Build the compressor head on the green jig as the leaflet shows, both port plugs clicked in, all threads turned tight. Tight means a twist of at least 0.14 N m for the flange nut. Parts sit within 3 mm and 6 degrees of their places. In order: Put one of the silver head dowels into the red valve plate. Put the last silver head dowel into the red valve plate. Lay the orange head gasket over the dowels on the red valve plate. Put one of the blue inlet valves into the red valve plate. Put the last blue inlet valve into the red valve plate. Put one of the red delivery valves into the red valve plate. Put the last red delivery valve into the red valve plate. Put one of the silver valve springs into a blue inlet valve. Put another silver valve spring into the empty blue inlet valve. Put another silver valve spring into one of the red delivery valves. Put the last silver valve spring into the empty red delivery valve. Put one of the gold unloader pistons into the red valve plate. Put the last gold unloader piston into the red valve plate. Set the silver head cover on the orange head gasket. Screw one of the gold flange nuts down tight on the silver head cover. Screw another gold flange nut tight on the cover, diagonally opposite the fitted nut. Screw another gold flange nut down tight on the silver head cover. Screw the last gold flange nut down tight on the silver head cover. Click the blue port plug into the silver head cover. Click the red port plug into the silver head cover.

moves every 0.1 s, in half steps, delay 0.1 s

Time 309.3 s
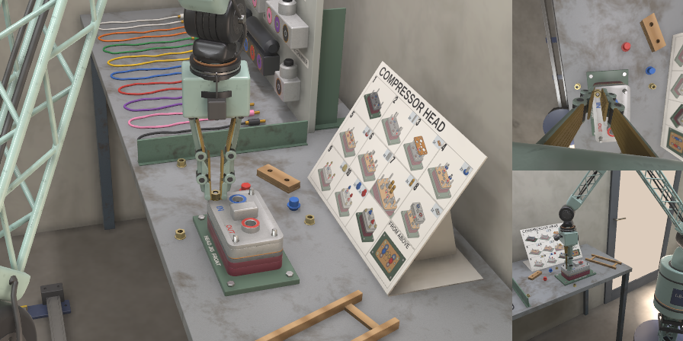C530 R487705588500600500600500493017e460532516

R500500500500584500500
R500500500500586500500
R500500500500586500500
R500500500500586500500
R500500500500584500500
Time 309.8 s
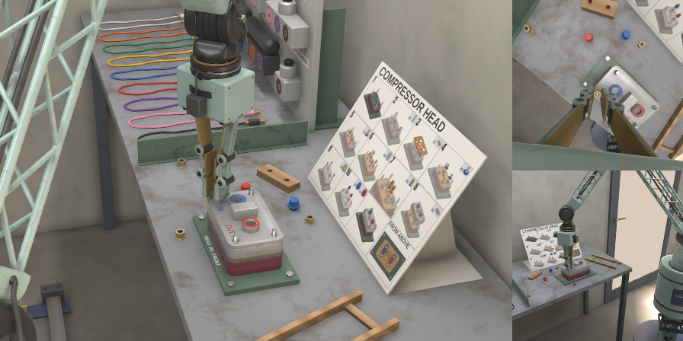C530 R487705588500600500567500425017e460532516

R500500500500584500500
R500500500500586500500
R500500500500586500500
R500500500500586500500
R500500500500586500500
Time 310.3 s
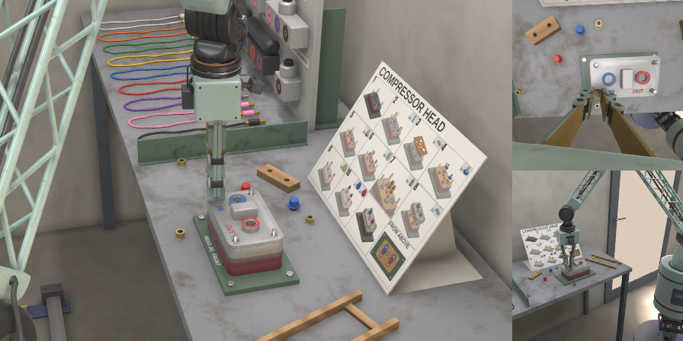C530 R487705588500600500496500400017e460532516

R500500500500586500500
R500500500500584500500
R500500500500584500500
R500500500500586500500
R500500500500586500500
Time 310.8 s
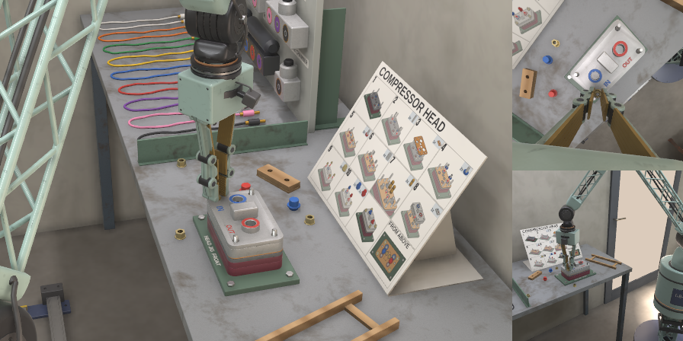C530 R487705588500600500427500432017e460532516

R500500500500586500500
R500500500500586500500
R500500500500584500500
R500500500500570500500
R500500500500550500508
